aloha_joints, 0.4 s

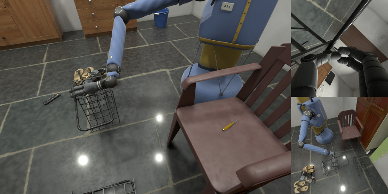R joints 58 62 -89 85 15 -75 61, 903 -753 422, 55 -79 -27, 63 19 75, 0, tips 0 -7 158, 15 6 159, -15 5 159. Torso joints 278. Camera 1306 -8 1090, -62 -34 -71, -46 89 -2
[1.015, 1.079, -1.551, 1.485, 0.270, -1.317, 1.063, 0.00, 0.000, -0.007, 0.158, 0.015, 0.006, 0.159, -0.015, 0.005, 0.159, 0.278]

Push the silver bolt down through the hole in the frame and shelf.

[1.014, 1.077, -1.556, 1.483, 0.275, -1.317, 1.063, 0.00, 0.000, -0.003, 0.155, 0.015, 0.002, 0.157, -0.015, 0.002, 0.157, 0.278]
